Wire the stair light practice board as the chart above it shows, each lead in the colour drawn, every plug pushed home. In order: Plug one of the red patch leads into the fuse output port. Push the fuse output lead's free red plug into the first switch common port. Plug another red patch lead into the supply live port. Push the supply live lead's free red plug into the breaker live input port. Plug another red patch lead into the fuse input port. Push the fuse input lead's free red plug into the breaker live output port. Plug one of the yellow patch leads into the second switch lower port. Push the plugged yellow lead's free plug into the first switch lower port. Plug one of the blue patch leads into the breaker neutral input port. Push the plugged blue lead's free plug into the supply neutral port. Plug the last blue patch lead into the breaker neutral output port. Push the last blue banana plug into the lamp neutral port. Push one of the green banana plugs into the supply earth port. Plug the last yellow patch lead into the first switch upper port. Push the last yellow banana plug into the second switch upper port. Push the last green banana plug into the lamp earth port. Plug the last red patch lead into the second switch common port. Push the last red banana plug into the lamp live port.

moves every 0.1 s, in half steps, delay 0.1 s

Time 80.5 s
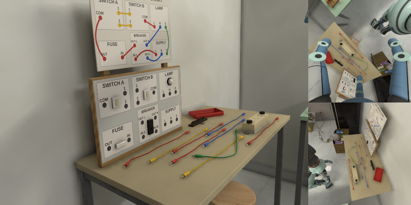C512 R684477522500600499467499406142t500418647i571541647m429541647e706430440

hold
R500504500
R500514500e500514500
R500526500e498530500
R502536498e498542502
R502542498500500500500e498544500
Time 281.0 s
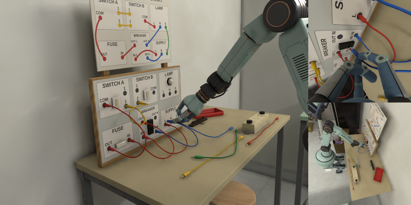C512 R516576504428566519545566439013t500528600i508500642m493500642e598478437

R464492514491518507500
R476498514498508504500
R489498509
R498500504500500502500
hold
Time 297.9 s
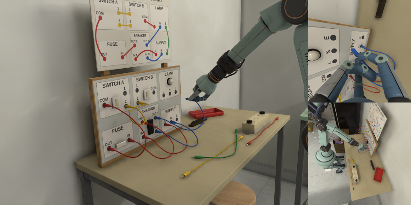C512 R539557527446568549528569434012t500528602i507499641m493500641e606474425

R451470511505464494500
R462482514502478496500
R476494514
R489498509502498502500
hold
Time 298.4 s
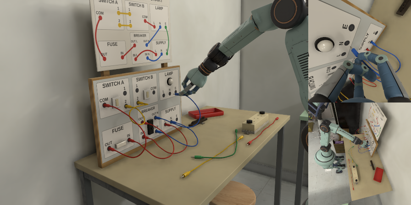C512 R529551529439570537545569444013t500528601i507499641m493500641e602476432

hold
R500500500500500500500
hold
hold
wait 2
R496502504502498502500
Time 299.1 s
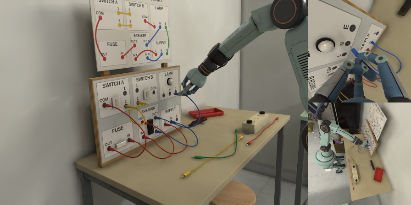C512 R529551529439570537545570444012t500528602i507499641m493500641e602476433

R493504507504498504500
R493504509
R493502507502500502500
R491500507
R491500507
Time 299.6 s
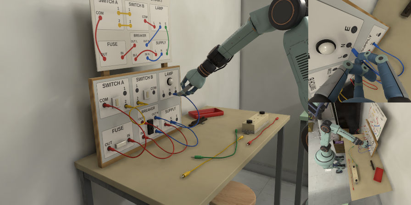C512 R527552531437567538544572446013t500528601i507499641m493500641e601477434

R491500507
R491500507
hold
hold
hold
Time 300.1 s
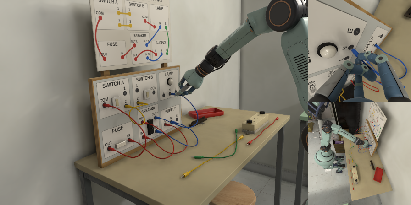C512 R525552533436567538544572446012t500528602i507500641m493500641e600477436

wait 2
R495500506
R491498507
R494500503507502507500
R498502500512504515500
R500502498516504520500
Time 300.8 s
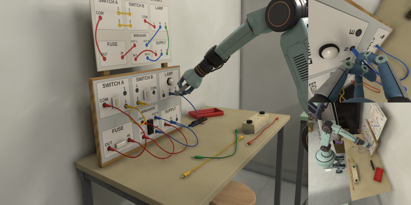C512 R524552533435565540542574447012t500528602i507500641m493500642e600477436

R500504498518506520500
R500504498518506520500
R502504498518506520500
R502504500520506520500
R502502502518506518500
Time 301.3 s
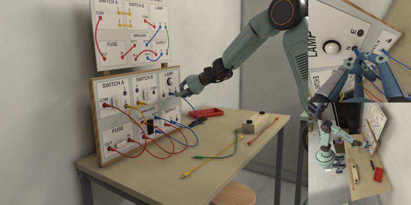C512 R524552533427545552524588459012t500528601i507500642m493500642e601477434

R495498508511504511500
R487498513
R480498518
R478498520
R482500516t500500501
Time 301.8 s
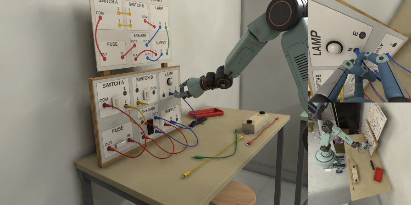C512 R523551534425534557516593466013t500528601i508500642m493501642e600478437

Rt500500498
R491502507
R496502502
R498502502
hold
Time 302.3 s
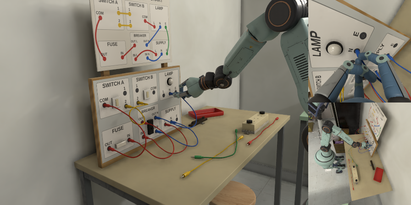C512 R523552535425534557516593466013t500528600i508500641m493501641e600478436

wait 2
Rt500500502i507504499m492504500
Rt500500503m493504500
Rm493504499
Rt500500499i509506502m491506502
Rt500500497i504505504m495505504
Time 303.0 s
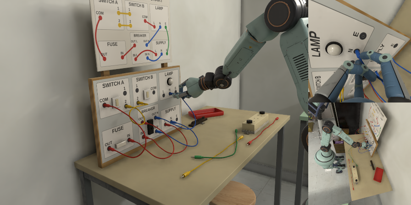C512 R522552535425534557516593466021t500528602i513503640m487504641e599478437

Rt500500498i499503503m500502503
Ri496501502m504500502
Ri497500502m503500502
Rt500500501i500501503
Rm500501502
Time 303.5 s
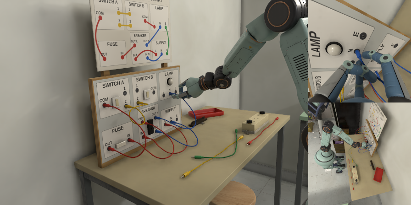C512 R522552535425534557516593466025t500528600i514508644m485508645e599478437

Rt500500502
Rt500500502
Rt500500502
hold
hold
R507484495502502502500
